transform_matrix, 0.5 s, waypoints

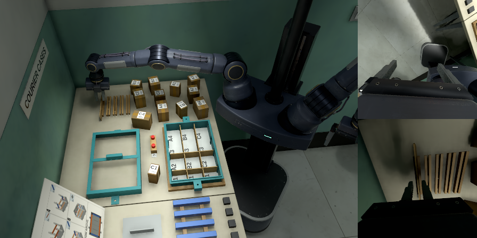R 397 -762 69, 5 -6 -100, -63 77 -7, 22. L 289 331 311, 0 0 -100, 0 -100 0, 110. Base. Camera 1108 196 1135, -56 -37 -74, -55 84 0
right matrix: -0.772 -0.634 0.047 0.397 -0.636 0.770 -0.056 -0.762 -0.001 -0.073 -0.997 0.069; gripper: 0.022
left matrix: 1.000 0.000 -0.002 0.289 0.000 -1.000 0.002 0.331 -0.002 -0.002 -1.000 0.311; gripper: 0.110
base: 0.000 0.000 0.000

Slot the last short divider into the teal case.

right matrix: -0.771 -0.635 0.047 0.398 -0.636 0.769 -0.056 -0.760 -0.001 -0.073 -0.997 0.029
left matrix: 1.000 0.000 -0.001 0.289 0.000 -1.000 0.001 0.331 -0.001 -0.001 -1.000 0.311
